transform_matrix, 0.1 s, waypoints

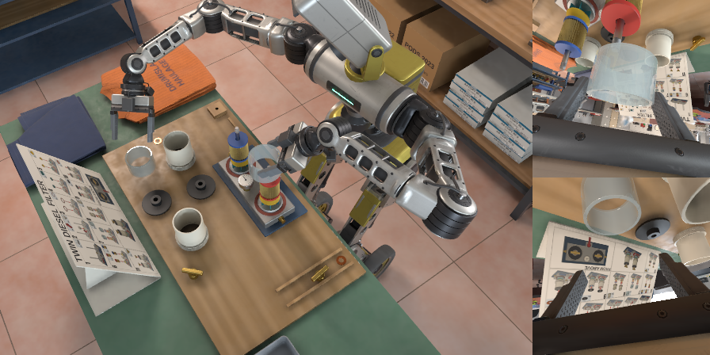R 545 -409 149, 54 48 -70, -66 75 0, 95. L 374 -2 285, 40 -60 -69, 84 55 1, 83. Base. Camera 849 550 1262, -37 -43 -82, -74 67 -2
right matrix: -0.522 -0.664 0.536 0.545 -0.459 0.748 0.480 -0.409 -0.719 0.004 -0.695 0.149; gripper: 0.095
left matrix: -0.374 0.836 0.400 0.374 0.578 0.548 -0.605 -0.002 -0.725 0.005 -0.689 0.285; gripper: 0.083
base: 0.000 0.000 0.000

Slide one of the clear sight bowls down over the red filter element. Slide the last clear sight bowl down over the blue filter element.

right matrix: -0.543 -0.623 0.563 0.545 -0.433 0.783 0.447 -0.409 -0.719 -0.001 -0.695 0.107
left matrix: -0.359 0.850 0.385 0.358 0.590 0.527 -0.612 -0.007 -0.723 0.007 -0.690 0.252; gripper: 0.077
base: 0.000 0.000 0.001
